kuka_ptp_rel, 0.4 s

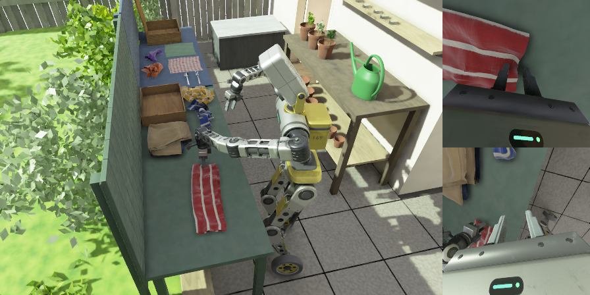R joints 59 87 -50 133 84 -87 95, 350 -330 1030, 26 0 -97, -74 -64 -20, 40. L joints 74 -16 -100 35 82 -78 57, 502 -69 826, 0 9 -100, 6 -99 -8, 30. Torso joints 441. Base. Camera 336 1245 2112, 4 -75 -66, -100 -2 -3

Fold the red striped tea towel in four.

R: PTP_REL {A1 0.14, A2 -0.06, A3 0.12, A4 -0.04, A5 0.16, A6 -0.22, A7 -0.01}
L: PTP_REL {A1 3.72, A2 8.45, A3 0.24, A4 13.69, A5 2.46, A6 0.53, A7 4.36}
L: GRIP(52.0)
SET_torso({t1 -1.1})
